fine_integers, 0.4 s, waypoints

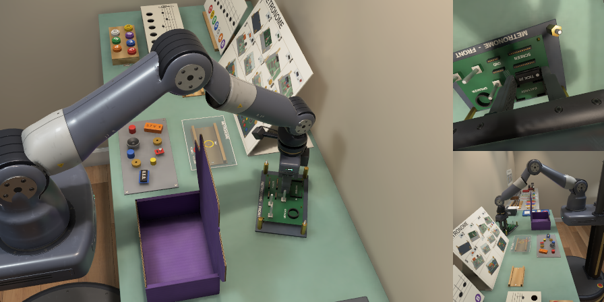R 647 105 38, 1 0 -100, 33 94 0, 42. Base. Camera 290 -728 1054, 16 68 -71, 98 -21 3
64707,10523,3813,5231,30919,43,4164,0,0,0

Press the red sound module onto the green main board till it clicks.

64463,10768,6115,6656,30388,-111,4164,-12,-3,-4
